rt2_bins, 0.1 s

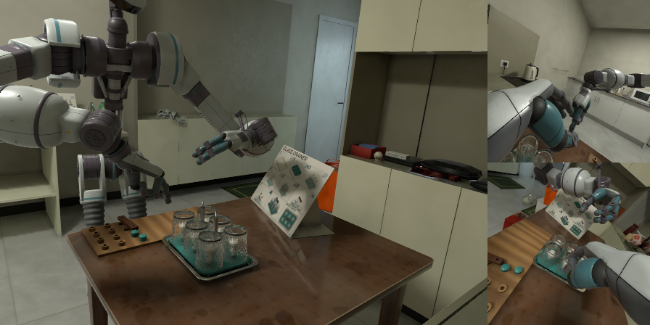R 567 -52 194, 0 -1 -100, -2 100 -1, 0, tips 44 96 117, 40 136 150, 7 50 80. L 521 143 310, -30 -77 -56, -80 52 -30, 41, tips 21 -26 153, 33 -87 154, 9 -88 154. Base. Camera 1494 -330 572, -81 53 -24, 53 85 7

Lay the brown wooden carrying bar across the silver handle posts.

0 128 128 128 128 128 128 255 128 128 128 128 128 128 128 128 128 116 119 117 137 119 118 176 128 125 128 128 129 128 128 129 127 128 128 128
